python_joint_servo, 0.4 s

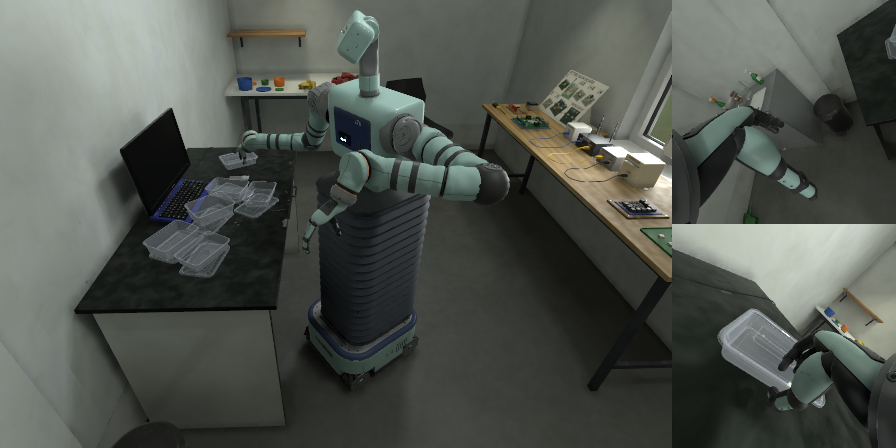R joints -12 34 41 79 14 -71 92, 175 -769 38, 9 -23 -97, -21 -96 21, 13, tips 9 15 100, 16 45 92, 6 37 56. L joints 38 90 -26 134 89 -84 83, 419 300 303, 0 0 -100, -100 0 0, 81, tips 13 10 103, 18 -89 104, 3 -90 105. Torso joints 280. Base. Camera 842 925 881, -49 -66 -57, -80 60 0
right.servo_j([-0.213, 0.592, 0.721, 1.376, 0.247, -1.245, 1.609])
right.gripper.move(0.013)
right.move_thumb(0.009, 0.015, 0.100)
right.move_index(0.016, 0.045, 0.092)
right.move_middle(0.006, 0.037, 0.056)
left.servo_j([0.664, 1.579, -0.453, 2.331, 1.555, -1.465, 1.453])
left.gripper.move(0.081)
left.move_thumb(0.013, 0.010, 0.103)
left.move_index(0.018, -0.089, 0.104)
left.move_middle(0.003, -0.090, 0.105)
torso.move(0.280)
base.move(0.000, 0.000, 0.000)

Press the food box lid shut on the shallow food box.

right.servo_j([-0.226, 0.652, 0.761, 1.406, 0.445, -1.370, 1.531])
right.gripper.move(0.017)
right.move_thumb(0.007, 0.012, 0.101)
right.move_middle(0.005, 0.037, 0.056)
left.servo_j([0.666, 1.580, -0.453, 2.331, 1.558, -1.466, 1.454])
left.move_middle(0.003, -0.089, 0.105)
